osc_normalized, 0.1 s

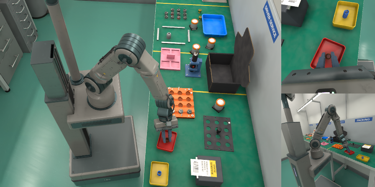R 370 -285 24, 4 -49 -87, -100 -7 0, 18. Base. Camera 151 -828 1229, 9 57 -82, 99 -14 0

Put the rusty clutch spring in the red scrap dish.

[0.000, 0.000, 0.000, 0.000, 0.000, 0.000, 0.43, 0.000, 0.000, 0.000]
